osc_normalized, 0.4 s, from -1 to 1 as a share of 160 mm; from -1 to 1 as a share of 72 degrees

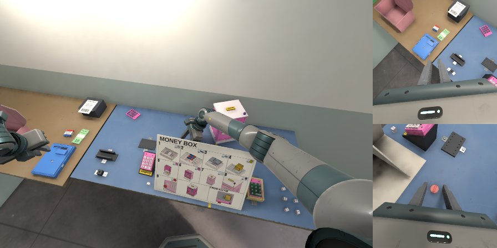R 659 -33 21, -6 51 -86, 99 11 0, 51. L 515 505 290, 43 25 -87, 51 -86 0, 20. Base. Camera 132 -5 856, 63 -7 -78, -10 -99 0

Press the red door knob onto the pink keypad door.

[0.002, -0.002, -0.001, 0.000, 0.000, 0.000, 0.72, 0.000, 0.000, 0.000, 0.000, 0.000, 0.000, 0.69, 0.000, 0.000, 0.000]
